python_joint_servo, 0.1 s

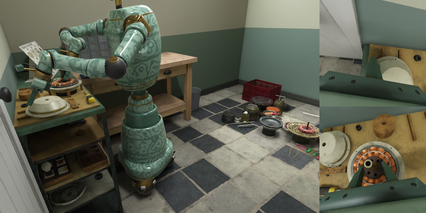R joints 92 28 -101 127 73 -100 -55, 450 -58 933, 56 11 -82, 18 -98 0, 51. L joints 61 43 -54 97 67 -87 -113, 621 254 921, 57 -3 -82, -5 -100 0, 0. Torso joints 309. Base. Camera 502 1223 1237, -43 -80 -42, -87 49 -5
right.servo_j([1.608, 0.495, -1.770, 2.224, 1.270, -1.750, -0.951])
right.gripper.move(0.051)
left.servo_j([1.060, 0.753, -0.950, 1.699, 1.173, -1.523, -1.968])
left.gripper.move(0.000)
torso.move(0.309)
base.move(0.000, 0.000, 0.000)

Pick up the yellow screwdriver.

right.servo_j([1.637, 0.495, -1.765, 2.269, 1.337, -1.776, -0.930])
